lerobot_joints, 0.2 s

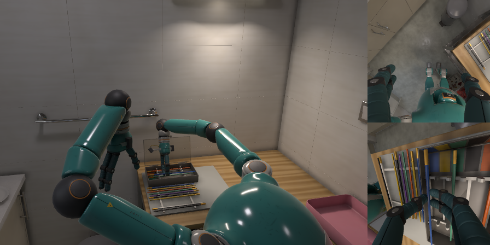R joints 121 69 -104 49 134 -99 49, 574 -369 72, -30 31 -90, 62 -65 -43, 2, tips 0 -10 146, 12 9 147, -12 9 147. L joints 146 62 -66 94 -56 115 -15, 422 123 339, 0 0 -100, 0 -100 0, 126, tips 0 75 145, 12 -74 147, -12 -74 147. Torso joints 354. Base. Camera -146 742 806, 46 -82 -33, -87 -50 2
{"right_j1.pos": 121.0, "right_j2.pos": 69.0, "right_j3.pos": -103.8, "right_j4.pos": 48.6, "right_j5.pos": 133.5, "right_j6.pos": -98.9, "right_j7.pos": 48.8, "right_grip.pos": 2, "right_thumb_x.pos": 0.0, "right_thumb_y.pos": -9.9, "right_thumb_z.pos": 145.6, "right_index_x.pos": 11.5, "right_index_y.pos": 9.1, "right_index_z.pos": 147.0, "right_middle_x.pos": -11.5, "right_middle_y.pos": 9.2, "right_middle_z.pos": 146.8, "left_j1.pos": 145.7, "left_j2.pos": 62.4, "left_j3.pos": -65.6, "left_j4.pos": 94.5, "left_j5.pos": -55.9, "left_j6.pos": 115.3, "left_j7.pos": -14.7, "left_grip.pos": 100, "left_thumb_x.pos": 0.0, "left_thumb_y.pos": 75.1, "left_thumb_z.pos": 145.4, "left_index_x.pos": 11.5, "left_index_y.pos": -74.0, "left_index_z.pos": 146.5, "left_middle_x.pos": -11.5, "left_middle_y.pos": -74.1, "left_middle_z.pos": 146.5, "t1.pos": 354.4, "forward.pos": 0.0, "left.pos": 0.0, "turn_left.pos": 0.0}

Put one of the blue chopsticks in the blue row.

{"right_j1.pos": 119.6, "right_j2.pos": 68.5, "right_j3.pos": -105.4, "right_j4.pos": 49.0, "right_j5.pos": 134.5, "right_j6.pos": -96.7, "right_j7.pos": 47.4, "right_grip.pos": 0, "right_thumb_x.pos": 0.0, "right_thumb_y.pos": -4.1, "right_thumb_z.pos": 143.2, "right_index_x.pos": 11.5, "right_index_y.pos": 4.3, "right_index_z.pos": 145.1, "right_middle_x.pos": -11.5, "right_middle_y.pos": 4.3, "right_middle_z.pos": 144.9, "left_j1.pos": 145.5, "left_j2.pos": 62.5, "left_j3.pos": -65.6, "left_j4.pos": 94.6, "left_j5.pos": -56.0, "left_j6.pos": 115.1, "left_j7.pos": -14.7, "left_grip.pos": 100, "left_thumb_x.pos": 0.0, "left_thumb_y.pos": 75.1, "left_thumb_z.pos": 145.4, "left_index_x.pos": 11.5, "left_index_y.pos": -74.0, "left_index_z.pos": 146.5, "left_middle_x.pos": -11.5, "left_middle_y.pos": -74.1, "left_middle_z.pos": 146.5, "t1.pos": 355.4, "forward.pos": -0.2, "left.pos": 0.1, "turn_left.pos": 0.0}
